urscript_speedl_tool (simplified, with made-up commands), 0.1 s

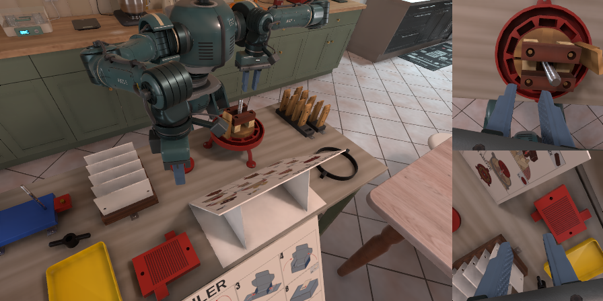R -81 390 314, 0 100 0, 21 0 -98, 36. L 106 405 717, -1 100 -1, -93 -1 -37, 27. Base. Camera 677, 4 71 70, 100 -6 0

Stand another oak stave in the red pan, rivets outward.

right: speedl(in_tool([0.000, 0.000, 0.000, 0.00, 0.00, 0.00]), a=5)
right: rq_move(171)
left: speedl(in_tool([-0.131, -0.201, 0.057, -0.03, -0.02, 1.07]), a=5)
left: rq_move(193)
set_base([0.000, 0.000, 0.00])
